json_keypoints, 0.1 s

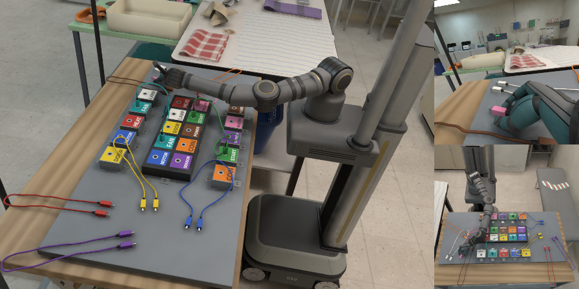R 706 -65 31, 74 -26 -62, -34 -94 -1, 10, tips 13 23 105, 13 54 106, 6 37 62. Base. Camera 345 1189 780, 6 -77 -63, -98 -15 9
{"arm": {"points": [616.9, -34.1, 105.2, 711.2, -51.2, 31.5, 701.0, -79.5, 31.1], "thumb": [12.5, 22.7, 104.6], "index": [12.5, 54.2, 105.6], "middle": [5.6, 36.8, 62.2]}, "base": [0.0, 0.0, 0.000]}

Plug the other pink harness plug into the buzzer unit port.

{"arm": {"points": [617.6, -34.9, 102.1, 710.9, -54.7, 28.3, 702.9, -77.1, 28.0], "thumb": [12.5, 26.7, 104.6], "index": [13.6, 48.2, 105.6], "middle": [5.6, 36.8, 62.3]}, "base": [0.0, -0.2, 0.000]}
